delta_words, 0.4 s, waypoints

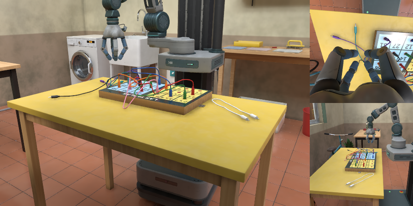R -206 191 1369, 1 100 0, 26 0 -97, 31, tips 0 -25 158, 25 0 157, 0 25 158, -25 0 157. Base. Camera 349, 0 31 95, 100 1 0

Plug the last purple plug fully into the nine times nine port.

R left 64 down 55 away 51 ccw 32 tipleft 1 close 1t500500500i500500500m500500500r501500500 B500500500
